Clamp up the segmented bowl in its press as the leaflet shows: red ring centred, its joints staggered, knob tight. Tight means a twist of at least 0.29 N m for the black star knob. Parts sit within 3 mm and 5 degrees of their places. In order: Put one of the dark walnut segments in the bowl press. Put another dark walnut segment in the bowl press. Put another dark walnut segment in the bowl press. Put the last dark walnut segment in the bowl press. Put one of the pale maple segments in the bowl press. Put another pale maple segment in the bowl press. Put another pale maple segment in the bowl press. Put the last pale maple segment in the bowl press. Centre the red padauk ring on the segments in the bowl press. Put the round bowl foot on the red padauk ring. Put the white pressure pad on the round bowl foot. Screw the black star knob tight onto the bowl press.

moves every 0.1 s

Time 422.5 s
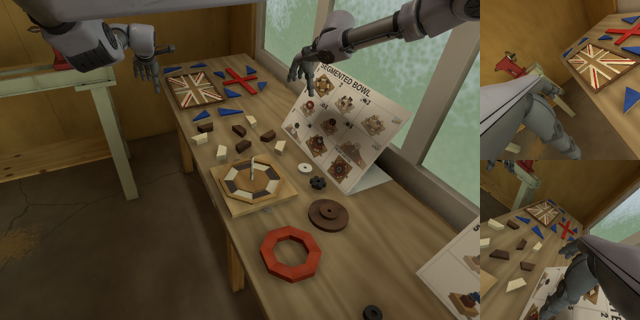C540 R548603471500600500463500593096t515488623i526605624m505606625r484606622l460602603e599519388 L421617505500600500537500407096t515512623i526395624m505394625r484394622l460398603e423547403

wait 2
Rr501490501l500498501
Rr504458494l505476507
Rr505437467l511447495
Rr503450447l512440467
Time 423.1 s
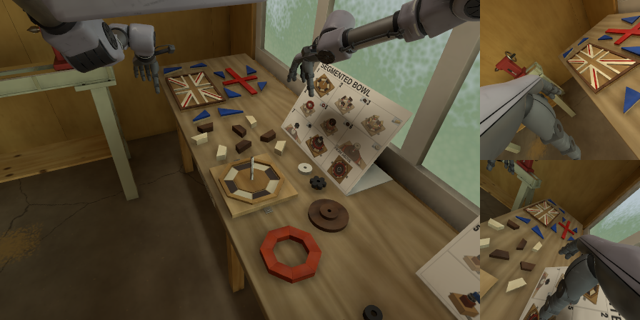C540 R548603471500600500463500593096t515488623i526605624m505606625r488562613l466574609e599519388 L421617505500600500537500407096t515512623i526395624m505394625r484394622l460398603e423547403

Rr501479458l507463454
Rr500496480l501490466
Rr500499493l499502485
Rr500500495l500501494
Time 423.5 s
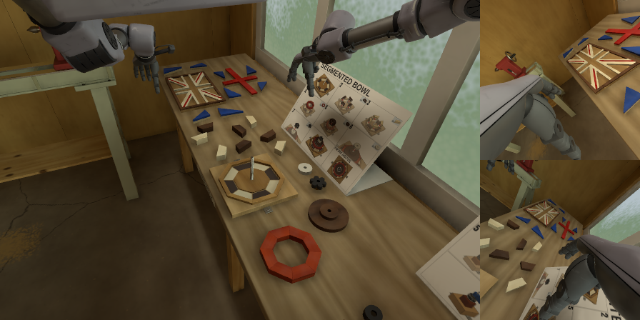C540 R548603471500600500463500593096t515488623i526605624m505606625r489539570l473538563e599519388 L421617505500600500537500407096t515512623i526395624m505394625r484394622l460398603e423547403

R499504501500499500500t500503501i500497501m500496500 L495502497500499501500
R496510504500498500500t500507501i499493501m500493500 L486505493500497501500
R493514505500497500500t500510501i499490501m500490500 L471509483501495503500
R491516506500496500500t500511500i499490500m500489500 L456513473501492505500
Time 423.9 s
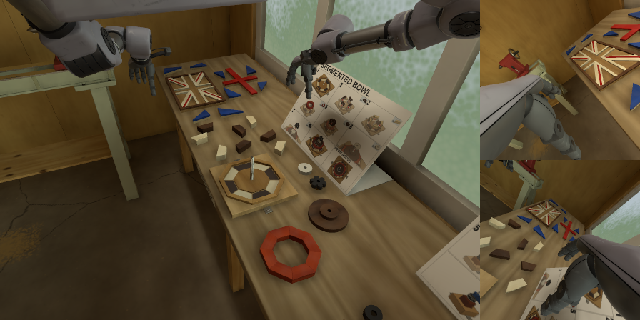C540 R547607472500600500461500592089t515495624i525598626m505599625r489540567l473538560e594527384 L415618502498600501541501409096t515512623i526395624m505394625r484394622l460398603e422550399

R490520507500495500500t500510500i499490500m500489500 L444515460501490508500
R488526509500494500500t500510500i499490500m500489500 L435514450502489510500
R485530510500493500500t500511500i499490500m500490500 L429510437502488513500
R485531510500492499500t500511500i499490500m500489500 L429503429502489515500
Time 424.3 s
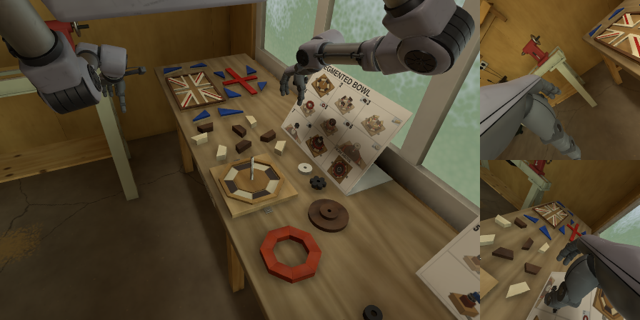C540 R542617476499600500453500588062t515508624i524585626m505585625r489540567l473538560e582542383 L388624482484599502553510416096t515512623i526395624m505394625r484394622l460398603e417561380

R485531511501492499500t500506500i500499500m500498500r500500499l500500499 L434493424503491516500
R485531511501493500500t501518498i500493499m500492498r500500497l500500498 L442482422503493517500
R486531512500493500500t499500500i500498500m500498500r500500499l500500499 L453472423503495518500
R486529511500493499500t499500500i500498500r500500501 L465464430503497517500
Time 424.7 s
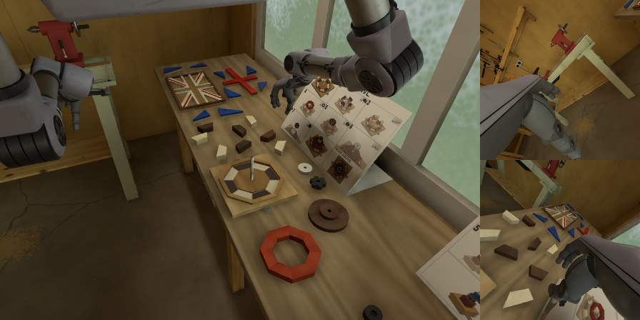C540 R536630481499600500444500583041t515522624i523577625m505577624r489540565l473538559e567554388 L363616450461592504557528423096t515512623i526395624m505394625r484394622l460398603e411567348

R486528511501493499500t500494501m500501501l500500501 L478459439503500515500
R486529510500493500500t500498500 L488456445503502514500
R489525509500494500500 L497459457503503512500
R492519509500495499500i500499500 L503462466503504510500
